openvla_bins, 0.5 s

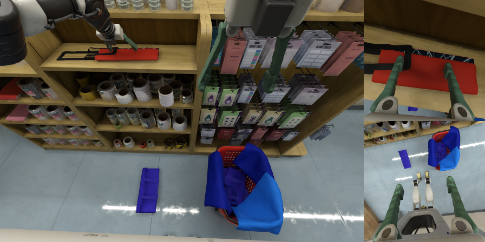R 112 -78 311, 0 59 81, 100 3 -2, 124. L -308 -382 768, -1 -3 100, 100 -2 1, 116. Camera 1484, 0 -59 -81

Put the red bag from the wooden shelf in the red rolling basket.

128 128 128 128 128 128 255 128 134 136 128 128 128 239
